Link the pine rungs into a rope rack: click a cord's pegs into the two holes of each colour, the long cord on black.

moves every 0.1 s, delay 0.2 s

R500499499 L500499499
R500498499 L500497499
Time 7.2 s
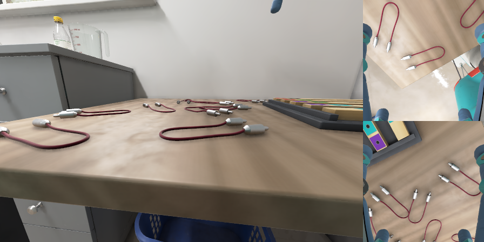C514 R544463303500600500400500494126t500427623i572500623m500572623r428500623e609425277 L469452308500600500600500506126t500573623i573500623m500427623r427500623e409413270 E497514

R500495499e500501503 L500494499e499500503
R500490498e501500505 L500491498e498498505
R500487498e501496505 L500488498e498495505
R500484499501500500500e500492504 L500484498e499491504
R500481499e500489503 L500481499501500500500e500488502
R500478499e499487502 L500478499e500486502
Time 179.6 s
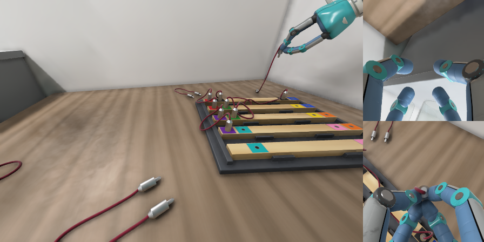C531 R583508362448567553584550519000t500489621i514500623m500503618r495500619e632497267 L379498318474583550521556420034t500524623i524500623m500476623r476500623e359440229 E497532

R539531475499503502500
R534526479499503502500
R521515488
R507504496
hold
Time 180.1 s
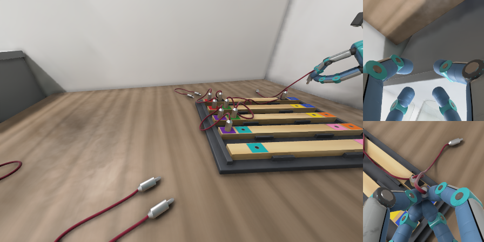C531 R604525350448566554583555513000t500489621i514500623m500503618r495500619e638503250 L379498318474582550521556420034t500524623i524500623m500476623r476500623e359440229 E497532

hold
hold
hold
hold
R505503496
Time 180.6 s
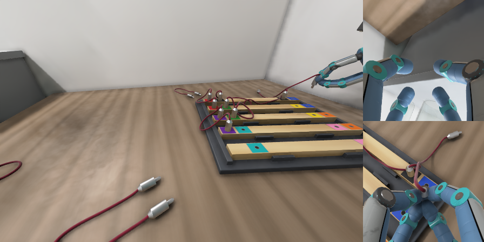C531 R604525350448566554583555513000t500489621i514500623m500503618r495500619e638503250 L379498318474582550521556420034t500524623i524500623m500476623r476500623e359441229 E497532

R510507493499501501500
R508505495
hold
hold
hold
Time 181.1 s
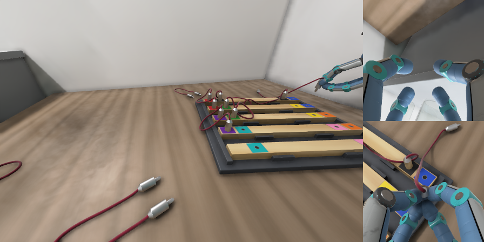C531 R607528348448566554582555512000t500489621i514500623m500503618r495500619e639503248 L379498318474582550521556420034t500524623i524500623m500476623r476500623e359441229 E497532

hold
hold
hold
hold
R491503509500500499500
R482508518500499498500
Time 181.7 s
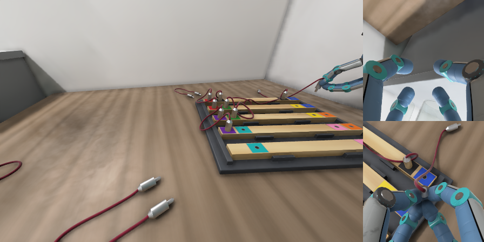C531 R607528348448566554582555512000t500489621i514500623m500503618r495500619e639503248 L379498318474582550521556420034t500524623i524500623m500476623r476500623e359440229 E497532

R480511519500499498500
R485512515
R492511508501500499500
R497509502
R500508499
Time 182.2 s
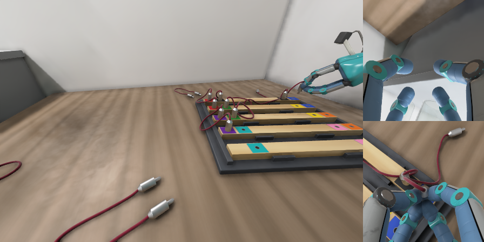C531 R600533356449568553584553512000t500489621i514500623m500503618r495500619e634506256 L379498318474582550521556420034t500524623i524500623m500476623r476500623e359440229 E497532

R501507499
R500505499
R500504499
R500504500
hold
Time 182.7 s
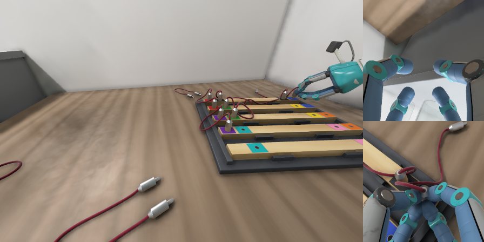C531 R599537356449567554584553513000t500489621i514500623m500503618r495500619e633509256 L379498318474582550521556420034t500524623i524500623m500476623r476500623e359441229 E497532

hold
R500506499
R500510499
R500512499
R500513499
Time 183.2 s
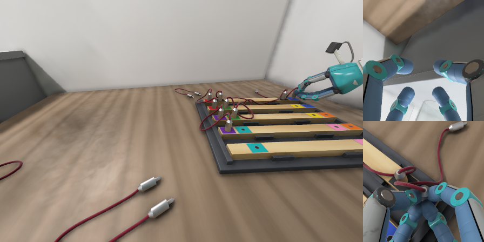C531 R599538357449567554584553513000t500489621i514500623m500503618r495500619e633509256 L379498318474582550521556420034t500524623i524500623m500476623r476500623e359441229 E497532

R500513499
R500513499
hold
hold
R500508499
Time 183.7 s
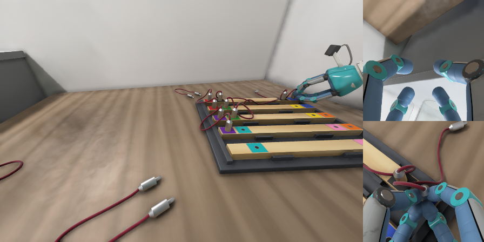C531 R599539357449566555584553514001t500489622i513500623m500503618r495500619e632510256 L379498318474582550521556420034t500524623i524500623m500476623r476500623e359441229 E497532

R500503498
R500503499
R500503499
hold
hold
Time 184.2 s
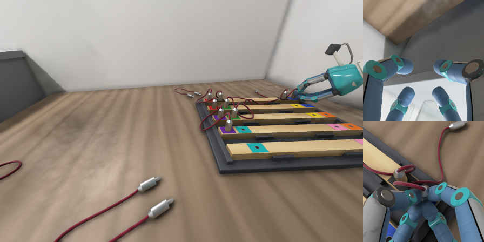C531 R599538357449567554584553513000t500489622i513500623m500503618r495500619e632509256 L379498318474582550521556420034t500524623i524500623m500476623r476500623e359441229 E497532

R500506499
R500509499
R501511499
R501514499
R500515498
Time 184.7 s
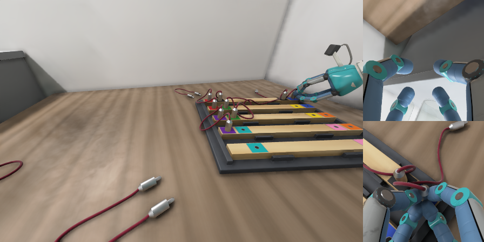C531 R599539357449566555584553514000t500489622i513500623m500503618r495500619e632510256 L379498318474582550521556420034t500524623i524500623m500476623r476500623e359441229 E497532

R500516498
hold
R500510499
R500505499
R500500499
R500499499
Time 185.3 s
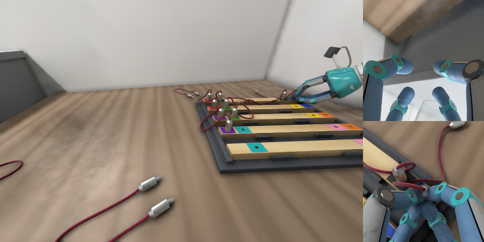C531 R599540357449566555584553514000t500489622i514500623m500503618r495500619e632511256 L379498318474582550521556420034t500524623i524500623m500476623r476500623e359441229 E497532

R500499499
hold
Rt500530474i457500456m500468465r532500465
Rt500526480i462500465m500473474r528500474
Rt500525481i462500467m500474475r527500475
R500498499t500518488i471500478m500482485r519500485
Rt500501497i491500493m500503499r499500498
R500497500t500489501i508500499m500519504r484500503
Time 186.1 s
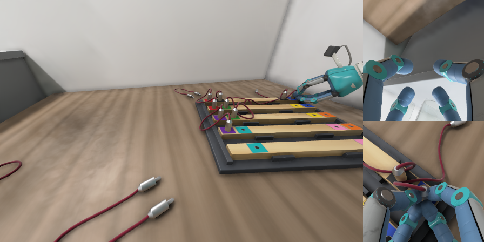C531 R599540356449567554584553513001t500489622i514500623m500503618r494500619e632510256 L379498318474582550521556420034t500524623i524500623m500476623r476500623e359440229 E497532

R500496500t500487502i511500500m500520505r483500504
Rt500487502i512500501
R500497499t500493501i507500501m500512503r491500502
R503496496t500499501i502500501m500510503r493500502
R506493493t500501500m500505501
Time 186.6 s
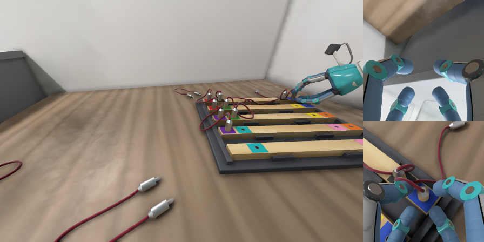C531 R599538357449567554584553513030t500475623i524500623m500519622r480500622e632509256 L379498318474582550521556420034t500524623i524500623m500476623r476500623e359440229 E497532

R509487489t500502500i499500500m500499500r495500501
R511481487r499500500
R511471489502499497500i499500500r501500500
R507465493503496492500
R497468502507491484500r502500500
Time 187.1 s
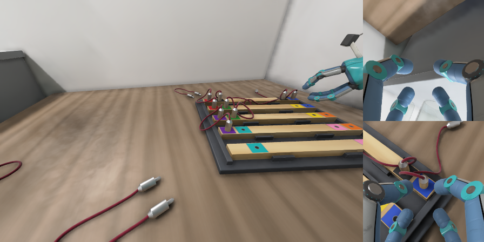C531 R604530351451568554585551514035t500476623i524500623m500524623r474500624e637504251 L379498318474582550521556420034t500524623i524500623m500476623r476500623e359440229 E497532

R489477513510486475500
R481487522512481465500
R476492527513477459500
R474494530511474456500
R474495530508474455500
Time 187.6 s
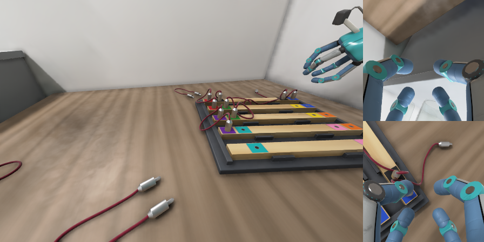C531 R598520360474578557589497545034t500476623i524500623m500524623r476500624e635495263 L379498318474582550521556420034t500524623i524500623m500476623r476500623e359440229 E497532

R473495530505473454500
R474495530502473454500
R475496530499473455500
R476499528497475457500
R482509523495480463500
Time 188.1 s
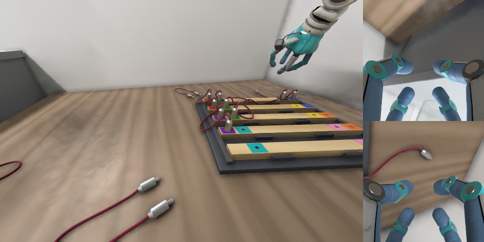C531 R586518375510580559533441574034t500476623i524500623m500524623r476500624e622489282 L379498318474582550521556420034t500524623i524500623m500476623r476500623e359440229 E497532

R488520518494484470500e469497519
R495530511495488479500
R499533506497492486500
R501528503498496491500
R501517502499498495500
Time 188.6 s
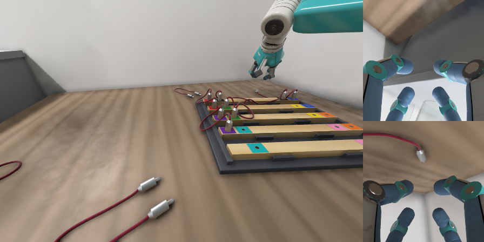C531 R579530386537572559472448581034t500476623i524500623m500524623r476500624e602487295 L379498318474582550521556420034t500524623i524500623m500476623r476500623e359440229 E497532

R500508500
hold
hold
hold
R504505504
R508511510500499500500
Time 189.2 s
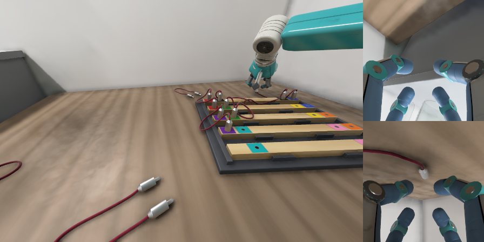C531 R580535386539571559468450581034t500476623i524500623m500524623r476500624e600490296 L379498318474582550521556420034t500524623i524500623m500476623r476500623e359440229 E497532

R509516515
R509517516
R507513511
R505507506
R502502502
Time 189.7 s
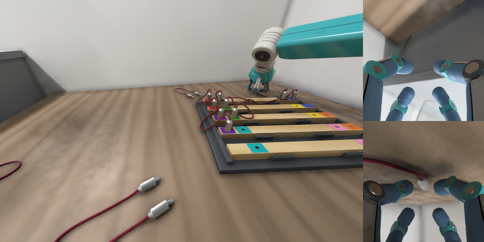C531 R584543393539571559468450581034t500476623i524500623m500524623r476500624e594493297 L379498318474583550521556420034t500524623i524500623m500476623r476500623e359440229 E497532

hold
R500500499
Rt500498500
Rt500503500i496500500m500495500r505500500
R500501499t500511501i488500500m500487500r513500500
Ri488500500m500487500r513500500
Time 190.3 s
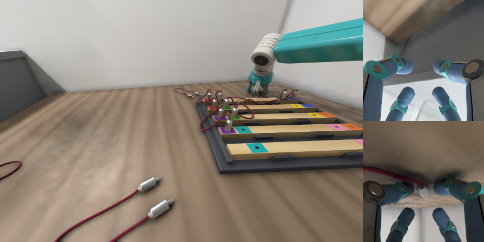C531 R585544394539571559468450580032t500478623i523500623m500523623r477500624e593493297 L379498318474582550521556420034t500524623i524500623m500476623r476500623e359440229 E497532

R500501500t500505500i495500500m500495499r504500499
R500501500t500511492i481500488m500482488r518500488
R500502500t500524481i465500470m500468472r532500471
R500502500t500533468i457500450m500463455r538500454
R500501499t500532470i459500453m500468462r534500460
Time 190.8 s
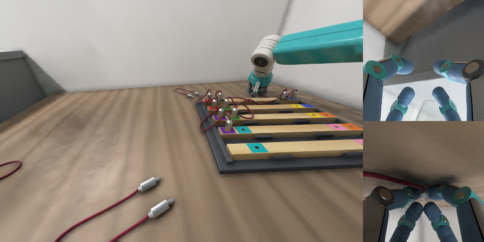C531 R585545394539571559468450580005t500487622i514500622m500505617r494500618e593494297 L379498318474582550521556420034t500524623i524500623m500476623r476500623e359440229 E497532

R500501499t500531471i459500454m500468464r533500462
R500502499t500528474i459500453r533500463
hold
hold
hold
hold
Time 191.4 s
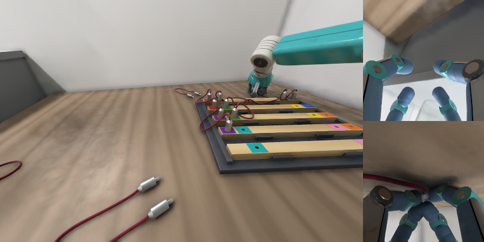C531 R585545394538570560468450580001t500489620i514500622m500504616r495500617e593494297 L379498318474582550521556420034t500524623i524500623m500476623r476500623e359441229 E497532

R500496499500501502500
R501489499501502504500
R502476497503505507500
R502466492506508512500e522487495
R505462484508514519500
R508464475510519526500
